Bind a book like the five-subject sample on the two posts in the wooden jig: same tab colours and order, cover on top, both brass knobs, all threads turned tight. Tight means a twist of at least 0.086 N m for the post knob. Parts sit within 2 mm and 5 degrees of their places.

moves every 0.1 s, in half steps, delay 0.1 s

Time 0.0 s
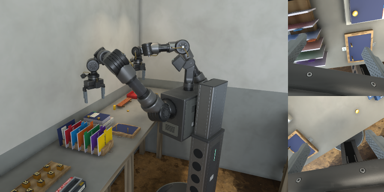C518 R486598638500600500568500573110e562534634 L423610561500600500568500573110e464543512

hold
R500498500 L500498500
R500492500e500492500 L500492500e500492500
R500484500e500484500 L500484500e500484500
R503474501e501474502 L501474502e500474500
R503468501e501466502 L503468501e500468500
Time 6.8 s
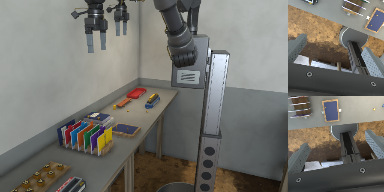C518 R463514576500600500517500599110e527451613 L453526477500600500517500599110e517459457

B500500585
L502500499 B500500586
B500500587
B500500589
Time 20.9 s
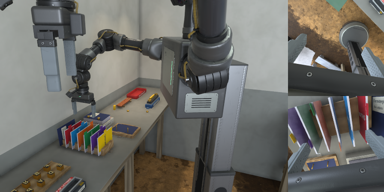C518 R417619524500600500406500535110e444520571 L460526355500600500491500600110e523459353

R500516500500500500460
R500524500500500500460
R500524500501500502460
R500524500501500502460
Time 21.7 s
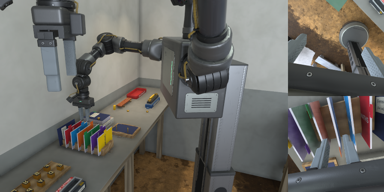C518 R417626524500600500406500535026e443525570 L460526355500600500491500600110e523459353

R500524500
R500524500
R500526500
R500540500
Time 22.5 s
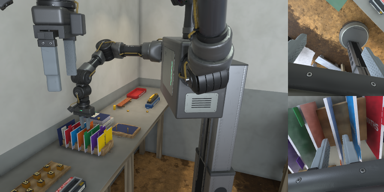C518 R417641524500600500406500535026e442537567 L460526355500600500491500600110e523459353

hold
hold
R500498500500500500474
hold
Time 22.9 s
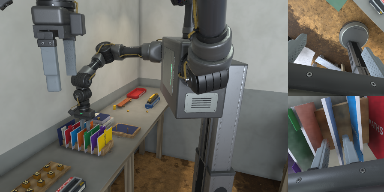C518 R417643524500600500406500535026e442538567 L460526355500600500491500600110e523459353

hold
R500500500
hold
hold
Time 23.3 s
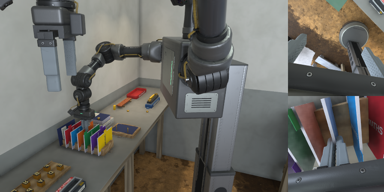C518 R416643524500600500406500535004e442538567 L460526355500600500491500600110e523459353

R500498500
R500484500
R500464500e500470504
R500434500e502448510
R502410499e506436513
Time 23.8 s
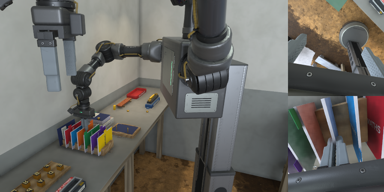C518 R416639524500600500406500535004e442533568 L459526355500600500491500600110e523459353

R502390499e510426517
R503384501e514422522
R510390507495504498500e522426529
R517404514489508494500e531442548
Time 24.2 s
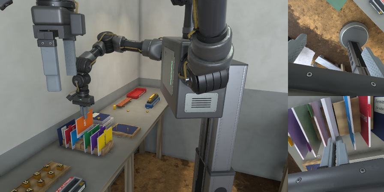C518 R417617524500600500406500535004e445518572 L460526355500600500491500600110e523459353

R532440527482516490500
R543474537474522488500
R551500545472526487500
R551504545469526486500
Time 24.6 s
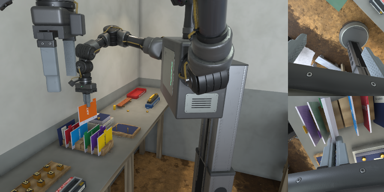C518 R422607528504599489410509543004e451515584 L460527355500600500491500600110e523459353

R550504543470526487500
R550502541470526487500
R549502539470526487500
R550502541469526486500
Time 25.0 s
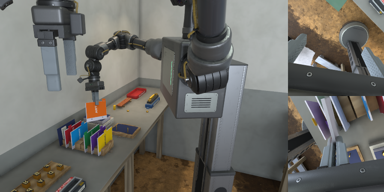C518 R433608538509593466422529556004e468524608 L460526355500600500491500600110e523459353

R550506541469526486500
R548508542470526487500
R545514541470526487500
R544518539470526487500
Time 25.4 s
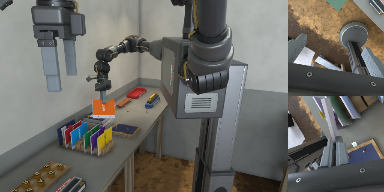C518 R441609545510585448434545560004e481529618 L460526355500600500491500600110e523459353

R542522538472526487500
R542526538470526487500
R540530539470524487500
R540536539470526487500
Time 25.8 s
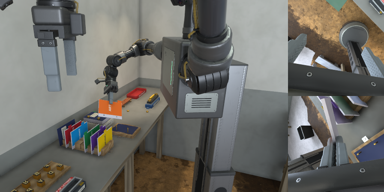C518 R450614554506570429452565559004e501537628 L460526355500600500491500600110e523459353

R537538538470526487500
R537540538469526486500
R536538536470526487500
R537538538472526487500
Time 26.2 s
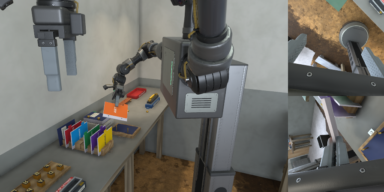C518 R458621561498554416469580551004e510540630 L460526355500600500491500600110e523459353

R537538538472526487500
R536540541470526487500
R535540539470526487500
R534540540470526487500
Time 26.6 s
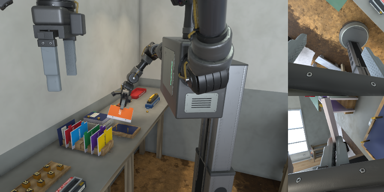C518 R465629569487537408484591539004e513544630 L460526355500600500491500600110e523459353

R527540534473524488500
R524540529476522491500
R515544519477520493500
R509554511477520493500
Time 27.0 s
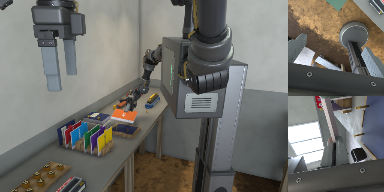C518 R470637576475523406497597524004e512560627 L460526355500600500491500600110e523459353

R503556503480516494500
R500550500484514494500
R497532499492510497500
R497514499
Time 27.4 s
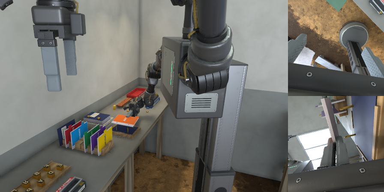C518 R471647577467513406504599512004e518580619 L460526355500600500491500600110e523459353

hold
hold
hold
R497500499
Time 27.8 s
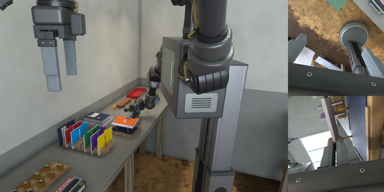C518 R471648577466513407504599512004e519581619 L460526355500600500491500600110e523459353

R497504499e508504498
R497510497e509508496
R499512498e508510494
R499512498e504512494
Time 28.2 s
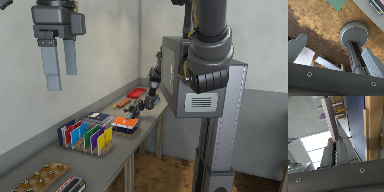C518 R470649577466512407504599512004e519581619 L460526355500600500491500600110e523459353

R500512500e506512493
R502514499499500498500e506510495
R500514500501500497500
R500512500504500498500
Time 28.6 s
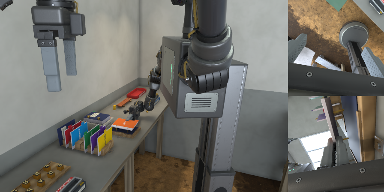C518 R470652577466513407505599512004e521584618 L460526355500600500491500600110e523459353

R497510499506500499500
R499508498507500497500
R499508498507500497500e492478512
R500508500505500497500e496480511
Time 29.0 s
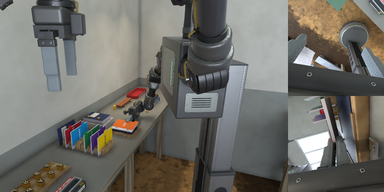C518 R470654576466517408506598516004e518581619 L460526355500600500491500600110e523459353

R502508499505500497500e497484508
R501508502505500497500e494486507
R500504500
R500502500
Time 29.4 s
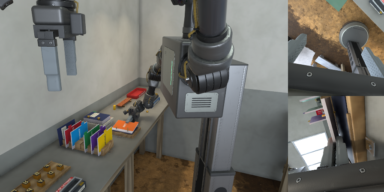C518 R470656577466521408508598519004e518579620 L460526355500600500491500600110e523459353

hold
hold
R500500500501500502510
R500500500501500502509
hold
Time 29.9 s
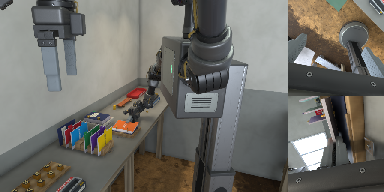C518 R470656577466521408507598520007e518579620 L460526355500600500491500600110e523459353

hold
R503498505
R508498518
R512494530502498499500
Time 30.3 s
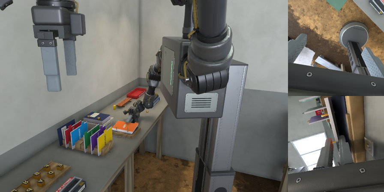C518 R471656578466521408507598520013e519579620 L460526355500600500491500600110e523459353

R515482533507494501500e509464520
R512462530514486507500e492426535
R509440520520478511500
R502432510526474512500
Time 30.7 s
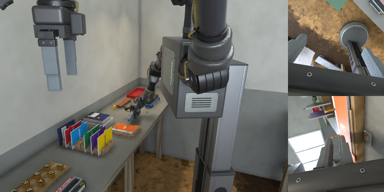C518 R473649583473527408501596528013e517567626 L460526355500600500491500600110e523459353

R496434500530474513500e485368535
R487442486530472513503e500394524
R478452471530470513500
R465462461530470513505
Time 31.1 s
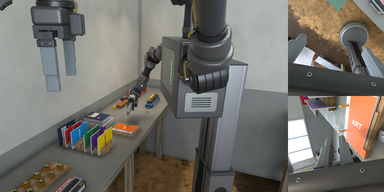C518 R470638581486543411487588545016e516546631 L460527355500600500491500600110e523459353

R456470456530470513500
R451472454529470511500
R451474454529470511500
R451472454530472513503
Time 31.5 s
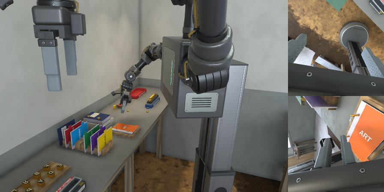C518 R462632573498559419469576557018e511543630 L460526355500600500491500600110e523459353

R451472456530472513500
R454472457530472513500
R450474457530472513500
R447476456530472513503
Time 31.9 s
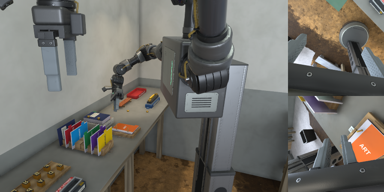C518 R452627564505574433451560563021e502544627 L460526355500600500491500600110e523459353

R443480453529472511500
R443486452529472511500
R440492451528472513500e405498451
R437498450528472513500
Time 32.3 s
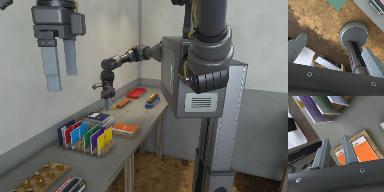C518 R441624555510586451435543562024e485544620 L460526355500600500491500600110e523459353

R435502449530472513500
R433510445530472513500
R428514445530472513500
R428520443528472513500e402482402
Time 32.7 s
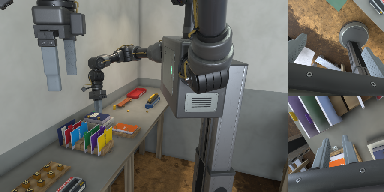C518 R428625544509595470420525555024e465544604 L460526355500600500491500600110e523459353

R426520444528474513500e404472392
R426520444528474513500e412466384
R429518447528474513500e427474384
R436516452526476512500e441482391
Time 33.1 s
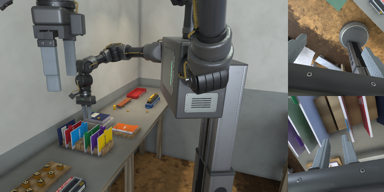C518 R415629535505599487411510544024e452540588 L460526355500600500491500600110e523459353

R453512464520482511500
R469508477512490508500
R487504491506496504500
hold
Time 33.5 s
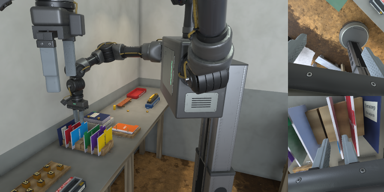C518 R407631528500600500406500535024e443538570 L459527355500600500491500600110e523459353

hold
hold
R500510500
R500524500
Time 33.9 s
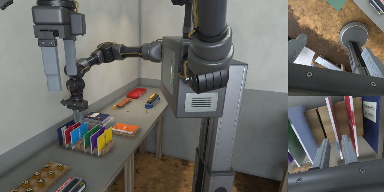C518 R407632528500600500406500535024e443538570 L460526355500600500491500600110e523459353

R502542499
R500550500
R501548502
R500534500
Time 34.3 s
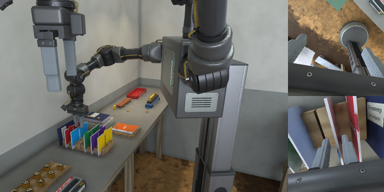C518 R407639528500600500406500535024e443542568 L460526355500600500491500600110e523459353

R500518500
R500506500
hold
R500500500500500500476
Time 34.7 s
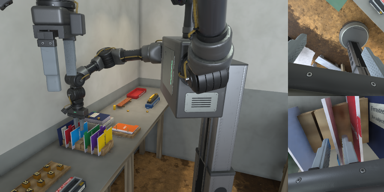C518 R407643528500600500406500535024e443545568 L460526355500600500491500600110e523459353

hold
R500500500
hold
hold
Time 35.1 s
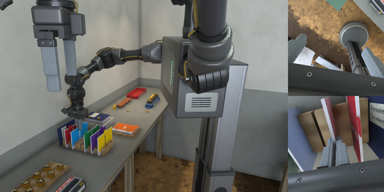C518 R407643528500600500406500535004e443545568 L460526355500600500491500600110e523459353

hold
R500496500
R500484500
R500464500
R500434500
R500408500e499428512
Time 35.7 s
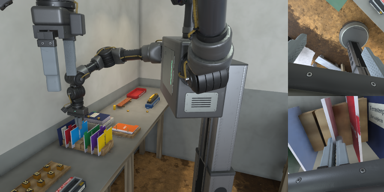C518 R407640528500600500406500535004e443544568 L459526355500600500491500600110e523459353

R502390499e500408513
R503382501499500498500e505396511
R511388506496504495500e514410522
R522402514490508493500e524438542
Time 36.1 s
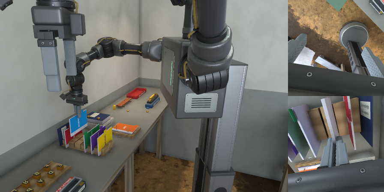C518 R407617528500600499406500535004e444524572 L460526355500600500491500600110e523459353

R538438525481516491500
R549474535475522489500
R559502541472526487500
R559504541469526486500
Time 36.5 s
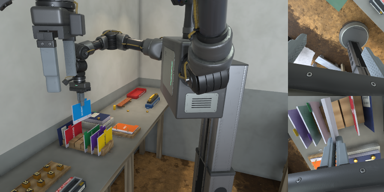C518 R415607533505599487411510545004e452522588 L460527355500600500491500600110e523459353

R560502539469526486500
R559502537469524486500
R559500537470524487500
R558502540470526487500
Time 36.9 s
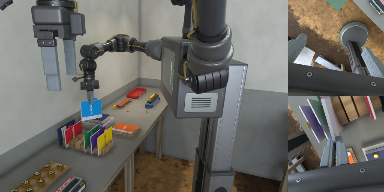C518 R426608541510593466422529555004e466529606 L460526355500600500491500600110e523459353

R556504540470526487500
R555510539469526486500
R554514537469526486500
R552518536469526486500
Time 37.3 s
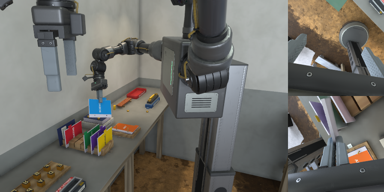C518 R437609548510583446436547560004e483535619 L460526355500600500491500600110e523459353

R549522535470526487500
R549526535470526487500
R547530536470526487500
R545534536470526487500
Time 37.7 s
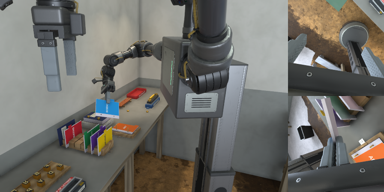C518 R446613555506570429452565559004e499539627 L460526355500600500491500600110e523459353

R544538535472526487500
R544540535472526487500
R542538534470526487500
R543538535470526487500
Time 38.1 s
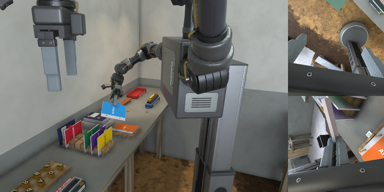C518 R455621562499554416468580552004e509541630 L460526355500600500491500600110e523459353

R543538537470526487500
R543538537470526487500
R542540538470526487500
R538540535470526487500
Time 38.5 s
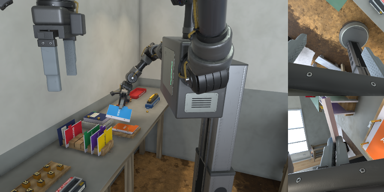C518 R462627569489539409482590540004e513543631 L460526355500600500491500600110e523459353

R534542531473524488500
R528544527475524489500
R519550518476522491500
R511556510477520493500
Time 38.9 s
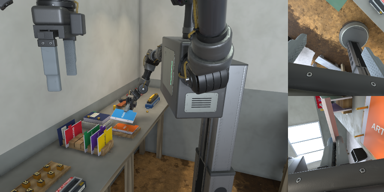C518 R469637576475522406498597524004e514560627 L460526355500600500491500600110e523459353

R503556503481516493500
R500546500487512495500
R497528499493508499500
hold
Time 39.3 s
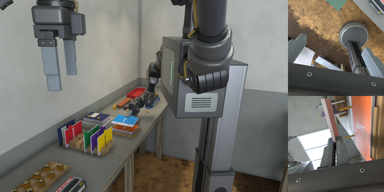C518 R471647577467513406504599512004e520578621 L460526355500600500491500600110e523459353

hold
hold
hold
R498502501
